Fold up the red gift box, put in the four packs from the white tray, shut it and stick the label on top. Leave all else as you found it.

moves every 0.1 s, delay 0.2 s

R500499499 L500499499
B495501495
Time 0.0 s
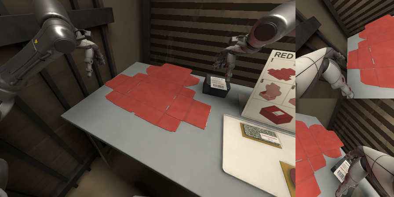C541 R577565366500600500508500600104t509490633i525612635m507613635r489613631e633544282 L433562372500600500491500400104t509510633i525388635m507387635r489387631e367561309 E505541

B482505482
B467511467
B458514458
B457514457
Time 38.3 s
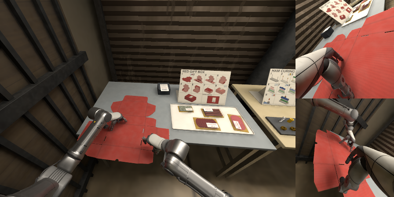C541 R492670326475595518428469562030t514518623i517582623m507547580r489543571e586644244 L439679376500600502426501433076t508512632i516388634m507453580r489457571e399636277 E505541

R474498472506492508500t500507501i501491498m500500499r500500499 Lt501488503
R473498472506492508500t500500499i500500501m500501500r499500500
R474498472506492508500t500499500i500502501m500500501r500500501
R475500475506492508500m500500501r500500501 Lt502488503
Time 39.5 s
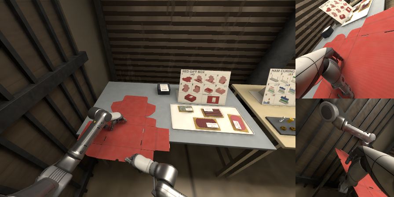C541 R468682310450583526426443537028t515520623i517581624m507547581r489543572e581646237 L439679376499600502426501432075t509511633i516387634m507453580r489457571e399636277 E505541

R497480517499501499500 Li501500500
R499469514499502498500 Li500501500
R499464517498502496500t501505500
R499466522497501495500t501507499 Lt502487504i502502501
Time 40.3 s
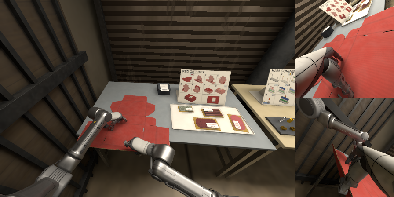C541 R468664327458588523423452543030t514518622i517581624m507547581r489543572e578644255 L439679376499600501426500432075t509510633i515386633m507453580r489457571e399636277 E505541

R502502537497501494500t501507500 Li503504502
R502507533497501494500
R502510528498501495500 Li503505502
R502512523499501496500t500502500
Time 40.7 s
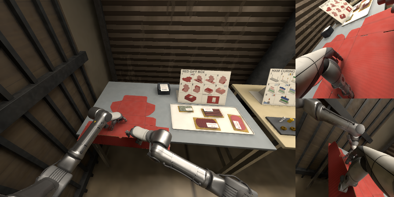C541 R470664341466592519420461546025t515523622i517581624m507547581r489543572e576638270 L439679376499600501427500432075t509510633i516386634m507453580r489457571e399636277 E505541

R501512518i500499499
R500512513500499499500t500501501
R499508509t500499502i501497498 Li505506502
Rt499498503 Li505507502
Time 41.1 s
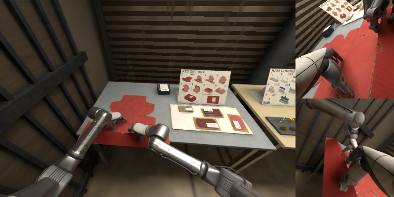C541 R471669348471594517420466550025t516524619i516584625m507547581r489543572e574637274 L439679376499600501427500432075t509510633i515386633m507453580r489457571e399636277 E505541

Rt499497504i501495497 Li506508503
Rt499497504 Li506510504
Rt499496505i501494497 Lt502487503i506512504
Rt499495505 Li506514504
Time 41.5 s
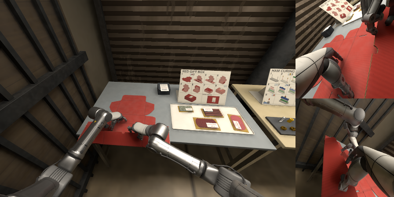C541 R471669349472594517420467551025t516524619i516584625m507547581r489543572e573637275 L439679376499600501427500432075t509510633i515386633m507453580r489457571e399636277 E505541

Rt499494505i502494496 Li505514504
Rt499493506i502493496 Li505515504
Rt498493506
Rt498492506i502492495
Rt498491506
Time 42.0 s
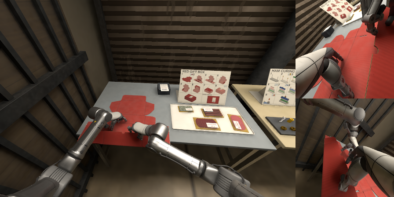C541 R471669349473595517420468551025t516524620i516583625m507547581r489543572e573637275 L439679376499600502427501431075t509511633i516388634m507453580r489457571e400637277 E505541

Rt498490506i502492495
Ri502491495 Lt502485504
Rt498489507
hold
Ri502491494
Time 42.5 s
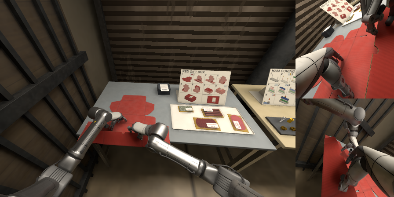C541 R471669349473595517420468551025t515523620i516583624m507547581r489543572e573637275 L439679376500600502427501432075t509511633i516388634m507453580r489457571e400637277 E505541

Rt497488506
Ri502490494 Lt502485503
Rt497487506
hold
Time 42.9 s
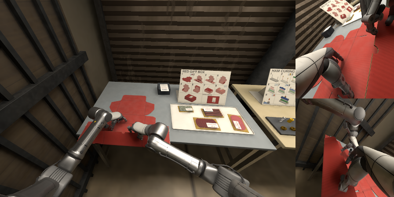C541 R471669349474595517420469552026t515523620i516582624m507547581r489543572e573637275 L439679376500600502427501432074t509510633i517388634m507453580r489457571e400637277 E505541

Rt497487506i502490493
hold
Rt497486506i503490493 Li503514504
hold
Lt502484504
Rt497486506i503490493
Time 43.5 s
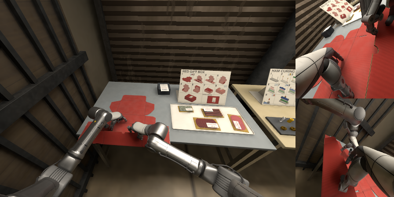C541 R471668349474595517420469552026t515522620i516582624m507547581r489543572e573637275 L439679376499600502427501432074t509511633i517388634m507453580r489457571e400636277 E505541

R501501500 Li503514503
R504487495t497485506
R509472492
R515469497502497503500i502493496
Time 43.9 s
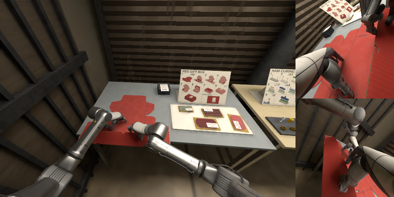C541 R471667348474595517420469552026t515521621i517581623m507547581r489543572e574636275 L440679376500600502427501432074t509510633i517388634m507453580r489457571e400637277 E505541

R518475506500500502500t499498500i498506504
R523488523498503501500t501503500i498508506
R529499538497506500500t501506499i498507504
R532506545497507499500t502509498
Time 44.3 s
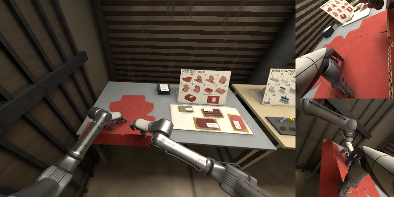C541 R477656349471594517421466551038t512508626i518576620m507547581r489543572e581632278 L439679376500600502427501431073t509510633i517389634m507453580r489457571e399637276 E505541

R532507546497507499500t502509497
R532507546496507499500
R532506547496508499500
R532507547497508499500
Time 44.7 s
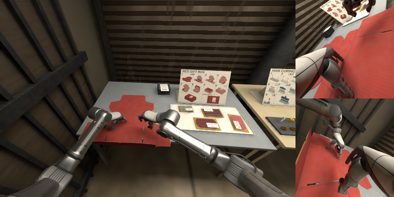C541 R491658367474595515426470560029t514518623i517581623m507547581r489543572e585625286 L439679376500600502427501432073t509510633i517389634m507453580r489457571e399637276 E505541

R530508544497507499500 Lt502485503i503513503
R524515535498506499500
R516523525499505499500
R507534510499503499500
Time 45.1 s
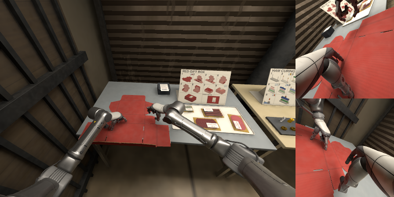C541 R504662386476596512432474569028t515520623i517581623m507547581r489543572e585618293 L439679376500600502427501432073t509510633i517389634m507453580r489457571e399637276 E505541

R500538500
R496533496
R495522497
R493514498 Lt502485504
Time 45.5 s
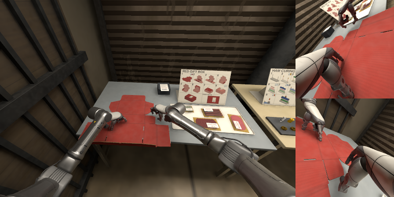C541 R507675390477597511435476572028t515520623i517581623m507547581r489543572e580621293 L439679376500600502427501432074t509510633i517389634m507453580r489457571e399637276 E505541

R490508499
R489504500
R489502501 Li503513503
R491499500
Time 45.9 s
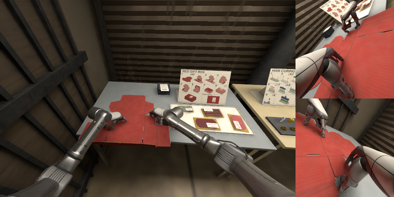C541 R504680389477597512435476572027t515520622i517581623m507547581r489543572e577622293 L439679376500600502427501432073t509510633i516389634m507453580r489457571e399637276 E505541

R493495499t501503500
R494489500t501505500
R494485502t501508499
R492482504t502510499
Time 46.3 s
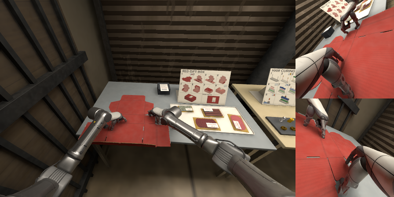C541 R502678390478597512434476571033t514514623i517581623m507547581r489543572e576622294 L439679376500600502427502432073t509510633i516390634m507453580r489457571e399637275 E505541

R492483504t502511499 Lt502486503
R501489502t501504500
R512497500t500498500
R515508498 L499517495t502486503
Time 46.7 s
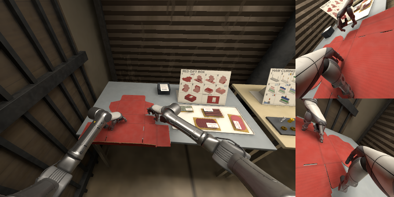C541 R501672391477597512434476572024t515523622i517581623m507547581r489543572e577620295 L440679376500600502427501432073t509510633i516389634m507453580r489457571e399637276 E505541

R512516496
R505520496t500499500
R499520497
R492514499
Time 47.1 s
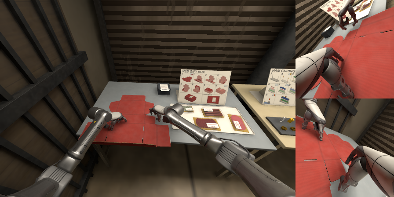C541 R506676390477597512435476572027t515521622i517581623m507547581r489543572e579621293 L439679376500600502427501432073t509510633i516389634m507453580r489457571e399637276 E505541

R489507500
R487502500
R486501500t500500501
R486497500 Lt502485504
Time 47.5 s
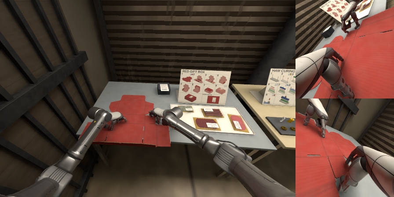C541 R504680390477597512435476572029t515519622i517581623m507547581r489543572e576622293 L439679376500600502427501432073t509511633i516389634m507453580r489457571e399637276 E505541

R487492500t501506501
R486486501t502509500
R484480503t502514499
R477477505t503518498
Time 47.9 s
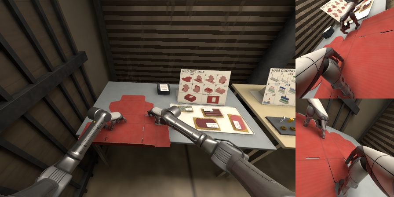C541 R501678390478597512434476571038t513509623i517581623m507547581r489543572e575621294 L439679376500600503427502432073t509511633i516391635m507453580r489457571e399637275 E505541

R469477506t504522497 Lt502484504
R462480505t505526497
R454484504t505529496
R449495503t505530495 Lt503482505i507508503
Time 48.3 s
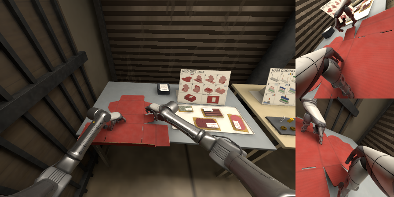C541 R495668393479597512433477571042t512506623i517581623m507547581r489543572e570618299 L438679376500600503427503432073t508512632i513393635m507453580r489457571e398637275 E505541

R446508503t505528496
R452525504t503516501 Lt503481504i508507502
R462526504t500501503 Lt503481504
R473522499t499496503 Li507506501
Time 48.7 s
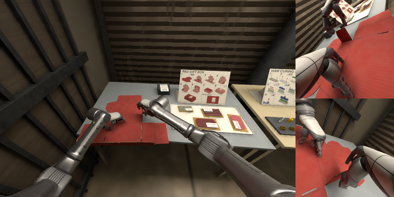C541 R477665394479597510433478571012t518536617i517581623m507547581r489543572e556618303 L439679376501600504427503432072t509512632i515395636m507453580r489457571e399637276 E505541

R481522497t499493503 Li506506502
R490515497t498491502 Lt503479505i506507502
R497506499t498490502
Rt498491501 Lt503478505
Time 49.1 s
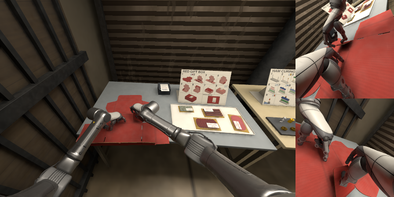C541 R466674393477597511434476572016t517532621i517581623m507547581r489543572e546619301 L439679376501600503428503431073t508513632i516395636m507453580r489457571e400637275 E505541

Rt499493501
Rt499494501 Lt503478505
R500501501 Lt503477505
R503491503500499500500
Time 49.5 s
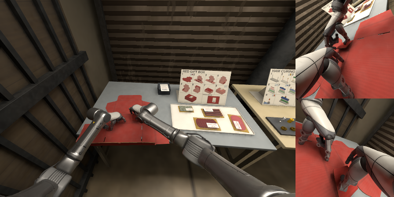C541 R466675393477597512435476572026t515522622i517581623m507547581r489543572e546619301 L439679376501600503428503431073t508512632i516395636m507453580r489457571e400637275 E505541

R507474505500497500500t500498500 Lt503477505i506507502
R510462506500496500500 Lt503476505
R512460505500496500500
R512465498500497500500t500502500
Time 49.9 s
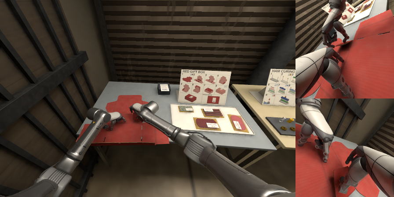C541 R468667394477597512433476570030t514518622i517581623m507547581r489543572e551616304 L439679376501600503428503431072t508512632i516395636m507453580r489457571e400637275 E505541

R514474486
R516485471499501499500 Lt503475505
R518495458499504498500t500501500
R518501451500505498500
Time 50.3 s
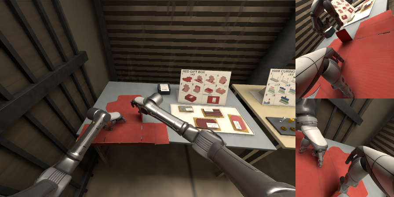C541 R473654391477597512431476568028t515519622i517581623m507547581r489543572e561618302 L439679376501600503428503431072t509512632i516395636m507453580r489457571e400637275 E505541

R518503448500505498500e525527464 Lt504475505
R518503448499505497500 Lt504474505i507506502
R519504448499505497500
R519503449499506498500
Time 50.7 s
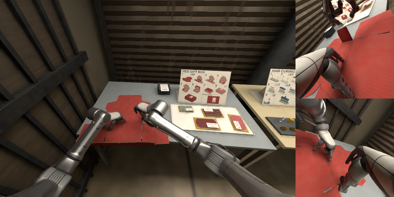C541 R480653370481597514435477573028t515520622i517581623m507547581r489543572e572629287 L439679376501600503428503431072t509512633i516394636m507453580r489457571e399637275 E505541

R518503449499506498500 Li506506501
R518504448499505497500 Li506505501
R518504449499505497500 Lt504474505i505505501
R515511460499504498500
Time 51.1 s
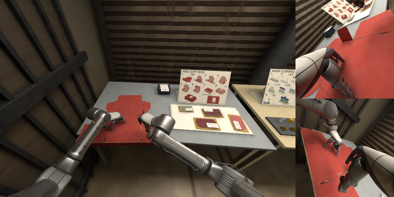C541 R488654348486598515441479578028t515520622i517581623m507547581r489543572e578638270 L439679376501600503428503431072t509511633i517394636m507453580r489457571e399637276 E505541

R510523478499503498500 Li505506502
R505532496 Li505507502
R501534509500499499500 Li505508502
R499525519500496500500
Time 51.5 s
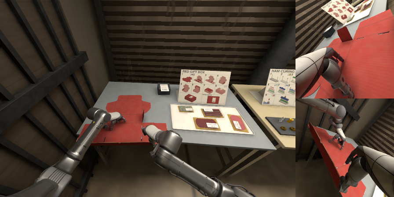C541 R494660334489598516445481581028t515520622i517581623m507547581r489543572e580643257 L439679376501600503428502431072t509511633i517393636m507453580r489457571e399637276 E505541

R498510527500491500500 Li505509502
R495498530500487500500 Li504509502
R490494530500483501500e513474548
R483494526499481501500
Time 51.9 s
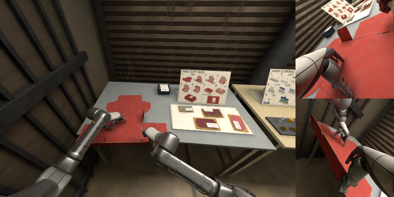C541 R493668342489598515437481576028t515520622i517581623m507547581r489543572e583639266 L439679376501600503428503431072t509511633i517393636m507453580r489457571e399637276 E505541

R478494521499481500500
R473495515500481500500t501502499
R469496509500481501500
R467496502500481501500t501503499 Lt504473505
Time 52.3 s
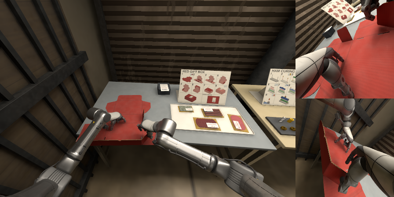C541 R485665352486598511419482556029t514519623i517581623m507547581r489543572e583627285 L439679376501600503427503431072t509511633i517394636m507453580r489457571e399637275 E505541

R467497495500481501500
R470500489499482500500
R475502486499483500500
R479502484500485501500t500502500
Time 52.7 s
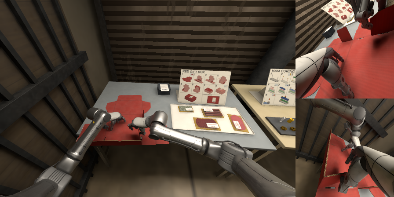C541 R471664351483598507407482532028t515520622i517581623m507547581r489543572e577618298 L439679376501600503427503431072t509511633i517394636m507453580r489457571e399637275 E505541

R484503483500488501500
R487504482499490500500
R490505482499492500500t500501501 Li504508502
R493503486499495500500
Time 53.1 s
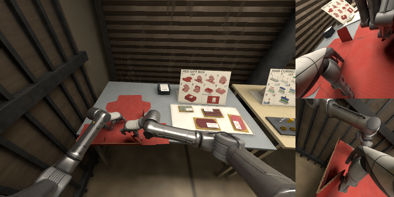C541 R462665344482598503402481512027t515521622i517581623m507547581r489543572e574614303 L439679376501600503427503431072t509511633i517394636m507453580r489457571e399637275 E505541

R497502493
hold
hold
hold
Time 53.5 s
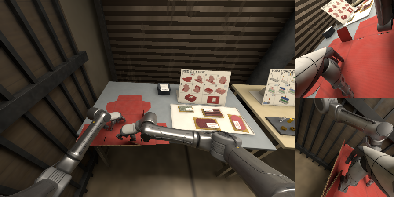C541 R459666339482598501402482506026t515521623i517581623m507547581r489543572e572614303 L439679376501600503427503431072t509511633i517394636m507453580r489457571e399637275 E505541

Rt500500499 Lt504472504
R501502503t500499499 Li503508502
hold
R500501502t500499500
Lt504472505
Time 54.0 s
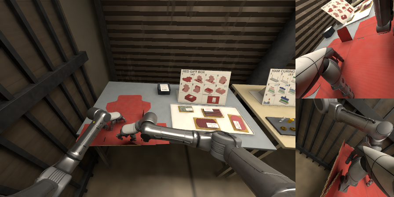C541 R460667339482598501402482506027t515521622i517581623m507547581r489543572e572614303 L439679376501600503427502431072t509511633i517394636m507453580r489457571e399637276 E505541

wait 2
Lt504472505
Rt500499501i500501501
R502488501t499495504i500504503
R504468502500501500500t497487508i500507506
